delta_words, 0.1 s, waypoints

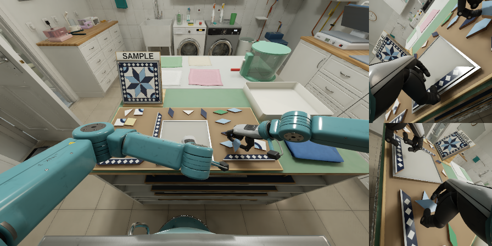R 222 459 282, 0 100 0, -70 0 71, 17, tips 17 24 107, 17 68 108, 7 45 63. L 13 461 233, -10 99 2, 9 3 -99, 18, tips 17 -24 106, 17 -70 108, 6 -44 74. Base. Head 0 49. Camera 510, 0 75 66, 100 0 0

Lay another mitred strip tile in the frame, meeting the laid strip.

R left 22 cw 1 close 16t501512496i502488495m500500501 L left 56 up 3 away 53 tipaway 2 ccw 26 tipright 1 close 1t499500500i501501500m500500499 B500500500 E499500
